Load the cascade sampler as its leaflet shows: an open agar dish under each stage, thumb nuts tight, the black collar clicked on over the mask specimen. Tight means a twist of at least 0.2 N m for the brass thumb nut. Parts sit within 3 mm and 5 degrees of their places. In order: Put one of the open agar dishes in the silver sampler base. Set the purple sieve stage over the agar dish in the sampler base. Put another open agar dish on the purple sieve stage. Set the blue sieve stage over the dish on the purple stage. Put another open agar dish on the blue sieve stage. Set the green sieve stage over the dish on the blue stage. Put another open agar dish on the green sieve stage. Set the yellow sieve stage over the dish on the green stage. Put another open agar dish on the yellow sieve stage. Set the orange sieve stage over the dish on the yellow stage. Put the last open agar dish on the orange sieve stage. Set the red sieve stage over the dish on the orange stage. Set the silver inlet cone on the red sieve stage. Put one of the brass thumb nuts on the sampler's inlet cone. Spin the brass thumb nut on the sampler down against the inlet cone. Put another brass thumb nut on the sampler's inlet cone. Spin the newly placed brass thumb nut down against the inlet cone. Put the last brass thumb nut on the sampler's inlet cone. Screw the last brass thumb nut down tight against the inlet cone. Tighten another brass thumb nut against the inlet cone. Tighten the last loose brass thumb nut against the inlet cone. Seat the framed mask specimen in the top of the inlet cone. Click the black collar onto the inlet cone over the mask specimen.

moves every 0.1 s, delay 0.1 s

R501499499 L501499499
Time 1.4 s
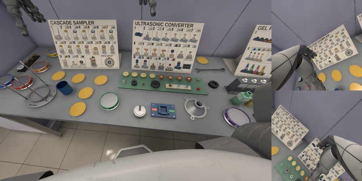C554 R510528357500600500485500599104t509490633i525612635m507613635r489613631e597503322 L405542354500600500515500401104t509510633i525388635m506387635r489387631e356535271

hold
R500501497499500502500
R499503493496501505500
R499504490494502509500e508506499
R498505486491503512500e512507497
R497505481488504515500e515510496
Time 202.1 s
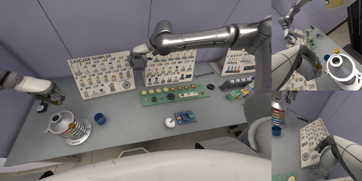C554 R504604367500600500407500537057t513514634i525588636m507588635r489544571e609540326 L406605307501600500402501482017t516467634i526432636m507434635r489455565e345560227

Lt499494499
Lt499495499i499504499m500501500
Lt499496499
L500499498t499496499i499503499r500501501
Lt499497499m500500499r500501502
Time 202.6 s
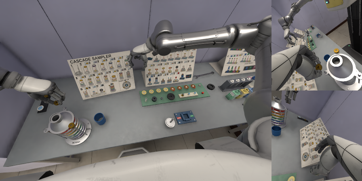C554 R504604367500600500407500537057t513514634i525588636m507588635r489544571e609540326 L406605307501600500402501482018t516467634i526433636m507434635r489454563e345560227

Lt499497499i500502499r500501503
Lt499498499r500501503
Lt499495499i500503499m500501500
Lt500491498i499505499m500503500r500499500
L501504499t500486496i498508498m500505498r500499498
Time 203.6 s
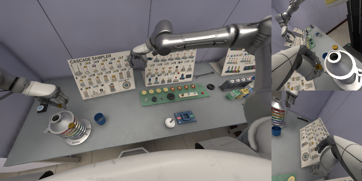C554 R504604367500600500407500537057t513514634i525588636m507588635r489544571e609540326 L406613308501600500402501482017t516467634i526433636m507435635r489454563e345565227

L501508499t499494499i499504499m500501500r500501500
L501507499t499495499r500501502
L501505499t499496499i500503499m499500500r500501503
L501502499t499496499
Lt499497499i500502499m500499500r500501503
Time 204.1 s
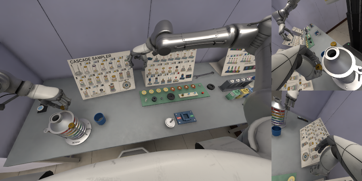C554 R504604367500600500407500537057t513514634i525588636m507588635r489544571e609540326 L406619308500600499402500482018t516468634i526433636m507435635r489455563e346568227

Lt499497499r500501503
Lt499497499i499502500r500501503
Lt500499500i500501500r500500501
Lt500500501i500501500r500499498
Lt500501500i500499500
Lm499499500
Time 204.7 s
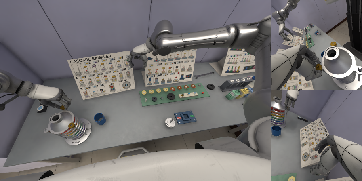C554 R504604367500600500407500537057t513514634i525588636m507588635r489544571e609540326 L406619308500600500402500482019t515469635i526433636m507434635r489456566e346568227

Lt500501500i500498500
Lt500501500m500498500
Lt499504500i500495500m500495500
Lt500503500m500494500r500501503
Lm500495500r500501505
Lr500501505
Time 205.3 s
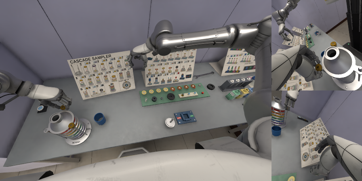C554 R504604367500600500407500537057t513514634i525588636m507588635r489544571e609540326 L406619308500600500402500482028t515472635i526427636m506429635r489455565e346568227

hold
Lr500500502
hold
hold
L492499507
L486499511
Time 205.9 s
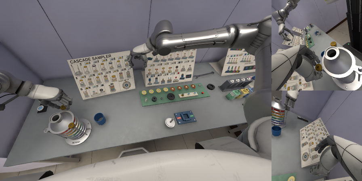C554 R504604367500600500407500537057t513514634i525588636m507588635r489544571e609540326 L406619308500600500402500482030t515473635i526426636m506426635r489456571e346568227

L492499497
L502499480i499505499
L516499477i499507498
L525499487i499508498
L517499507i500502500m501502500
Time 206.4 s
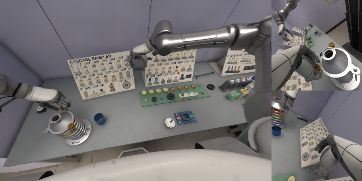C554 R504604367500600500407500537057t513514634i525588636m507588635r489544571e609540326 L405619305500600500402500481032t515473635i526426635m506425635r489456571e346566223

L501500522i500499500
L485500522t501496499i500498501
L477499510t501493498
L486498489501500500500t500498499
L501498474
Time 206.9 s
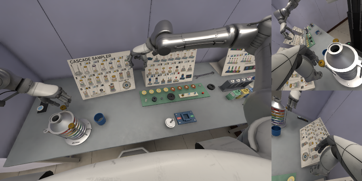C554 R504604367500600500407500537057t513514634i525588636m507588635r489544571e609540325 L402619311500600499402500482030t515472634i525424636m507427635r489456571e346569228

L517499475i501505499
L525500488i500507499
L517500509i500502499
L501500523
L485499522i500499500
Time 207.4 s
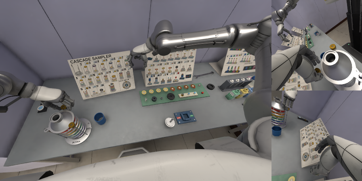C554 R504603367500600500407500537057t513514634i525588636m507588635r489544571e609540327 L409619306500600500402500481034t514477634i526427635m507426635r489456571e346568227

L477499509t501493500
L486498488t500498500
L501498474
L517499476i500505499
L524499488i500507499
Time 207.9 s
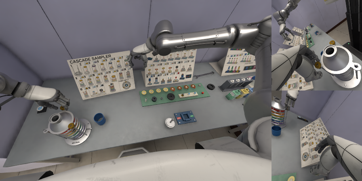C554 R504604367500600500407500537057t513514634i525588636m507588635r489544571e609540326 L404619306500600500402500481032t515472634i526424636m507424636r489456571e345566224

L516500509i500502500
L501500523i500500501
L486499522i500499500
L478499509t501494500
L486499488t500498500
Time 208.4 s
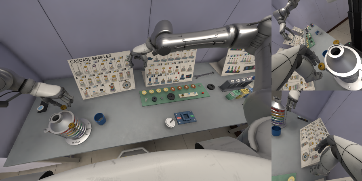C554 R504604367500600500407500537057t513514634i525588636m507588635r489544571e609540326 L405619311500600500402500482030t515473634i526427636m507426635r489456571e347570229

L500498474
L516499476
L524500489t500501500i500506499
L517500508
L502499523i500501500
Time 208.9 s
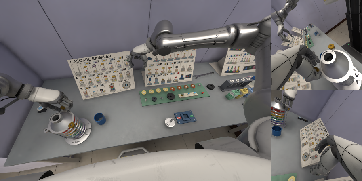C554 R504603367500600500407500537057t513514634i525588636m507588635r489544571e609540327 L408619305500600500402500481029t515472634i526426635m507426636r489456571e346567225

L486499522t501496499i500499500
L478499509t501493499i500499500
L485499488t500498500
L500498474e497484481
L516499476i500505500e498490489
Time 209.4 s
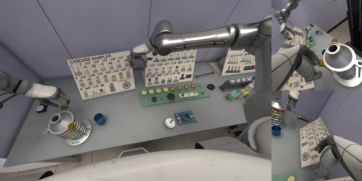C554 R504604367500600500407500537057t513514634i525588636m507588635r489544571e609540325 L402619310501600500402501481031t515472634i526422636m507426635r489456571e346568226

L525499489i500507500
L517500508i500502500
L502500523
L485499522i500499500
L477499509t501493499i500499500
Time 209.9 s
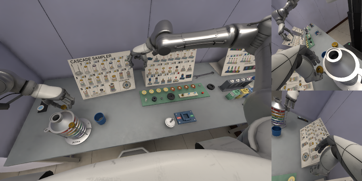C554 R504603367500600500407500537057t513514634i525588636m507588635r489544571e609540327 L408619309500600500402500481035t514478635i526427636m507426635r489456571e346568229

L485498489t500498499
L501498474
L517499476t500501500
L524500488i500507499
L517500508i500502499
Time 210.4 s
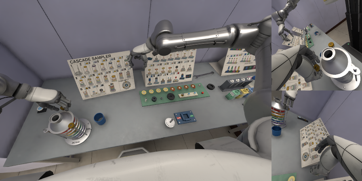C554 R504603367500600500407500537057t513514634i525588636m507588635r489544571e609540326 L406619305500600500402500481030t515472634i526426636m507426636r489456571e345564224

L502500523
L485499522i500499500
L477499509t501493500
L486498489t500498500
L501498474
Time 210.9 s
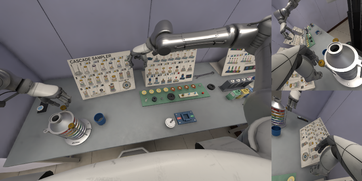C554 R504604367500600500407500537057t513514634i525588636m507588635r489544571e609540325 L402619311501600500402500481031t515472634i526424636m507426635r489456571e346568228

L517499476
L524500488i499507499
L516500508i500502500
L503500522i499500500
L492499518i500499500
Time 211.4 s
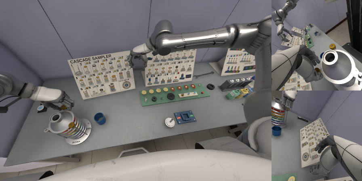C554 R504603367500600500407500537057t513514634i525588636m507588635r489544571e609540327 L409620307500600500402500481034t514478635i526427635m507426635r489456571e346567227

L488499503t501493499
L493498492t501497499
L501498488t500499500
L504499492t500501500
hold
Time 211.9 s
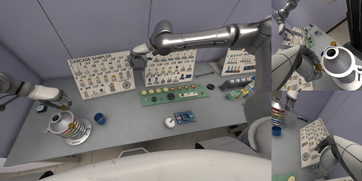C554 R504603367500600500407500537057t513514634i525588636m507588635r489544571e609540326 L406619307500600500402500482029t515472634i525427635m507426635r489456571e346566227

hold
hold
L492498507
L486497511
L492498498
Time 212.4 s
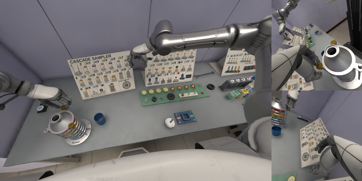C554 R504603367500600500407500537057t513514634i525588636m507588635r489544571e609540326 L404619310500600500402500482031t515472634i526424636m507426635r489456571e346567227

L502499481
L516500478i500507499
L525500487i500508499
L517499506i500502500
L501499522i500499500
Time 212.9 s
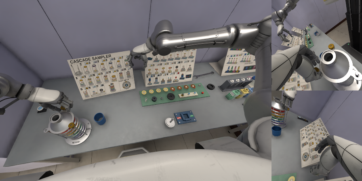C554 R504603367500600500407500537057t513514634i525588636m507588635r489544571e609540326 L409619305500600500402500482030t515474634i526428635m507426636r489456571e345565225

L485499522
L478500510t501494499
L485499489
L500498474t500499500
L517499476
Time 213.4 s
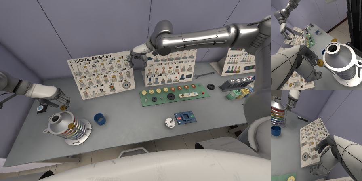C554 R504604366500600500407500537057t513514634i525588636m507588635r489544571e609539325 L403619308501600500402501481032t515472634i526420636m507426635r489456571e346566226

L525499488i500507499
L517500508i500502500
L501500523
L485499522i500499501
L478499509t501494499i500499500
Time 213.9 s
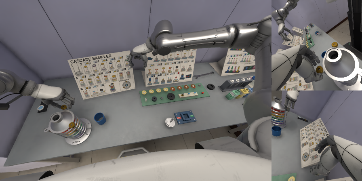C554 R504603367500600500407500537057t513514634i525588636m507588635r489544571e609540327 L408619309500600500402500481034t514477635i526427635m507426635r489456571e346568229

L486499489
L501499474
L516499476t500501500i500506499
L524499489i499506499
L517500508
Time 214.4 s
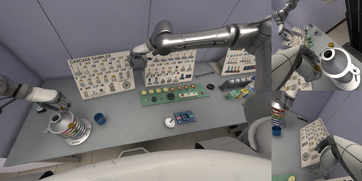C554 R504603367500600500407500537057t513514634i525588636m507588635r489544571e609540326 L405619305500600500402500481030t515472634i526425635m507425636r489456571e345564223

L502500523i500499500
L485499522t501496500i500499500
L477499509t501493500
L486498488t500497500
L501498474t500499500
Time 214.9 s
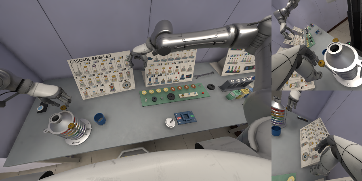C554 R504604367500600500407500537057t513514634i525588636m507588635r489544571e609540325 L402620311500600500402500481031t515472634i525424636m507426635r489456571e346568228

L517499476t500501500i501506500
L525499488
L516500508i500502500
L501500523
L485499522i500499500
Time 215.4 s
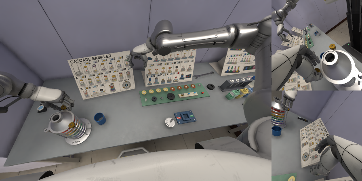C554 R504603367500600500407500537057t513514634i525588636m507588635r489544571e609540327 L409620307500600500402500482034t514478635i526427636m507426635r489456571e346566227

L478499510t501494499i500499500
L486498489
L500498474t500499500
L517499475e499490491
L525499488i500507498
